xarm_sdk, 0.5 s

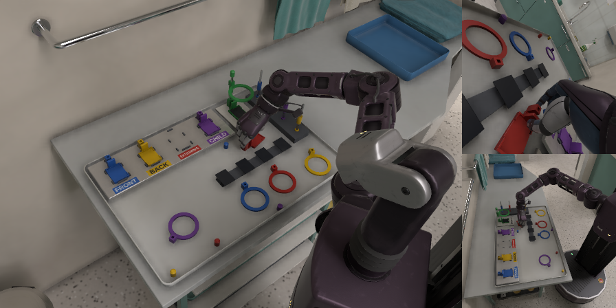R 366 -459 790, 23 -7 -97, 28 96 0, 14, tips 13 20 104, 13 58 105, 5 37 57, -9 34 51, -18 33 46. Base. Camera 160 342 1684, 19 -63 -76, -93 -37 7
arm.set_servo_cartesian([366.0, -459.1, 790.1, -179.9, 13.9, 163.6])
arm.set_gripper_position(151)
arm.move_thumb(12.7, 20.4, 104.4)
arm.move_index(12.8, 57.6, 105.4)
arm.move_middle(5.0, 36.9, 57.3)
arm.move_ring(-8.6, 33.5, 51.3)
arm.move_little(-17.9, 32.9, 46.4)
base.move(0.0, 0.0, 0.0)

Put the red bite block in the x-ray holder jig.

arm.set_servo_cartesian([380.9, -454.7, 818.5, -180.0, 13.9, 156.1])
arm.set_gripper_position(4)
arm.move_thumb(12.8, 28.2, 102.5)
arm.move_index(13.8, 50.3, 103.2)
arm.move_middle(4.9, 36.9, 54.5)
arm.move_ring(-8.6, 33.5, 49.6)
arm.move_little(-17.8, 33.9, 44.6)
base.move(-0.1, 0.1, 0.0)
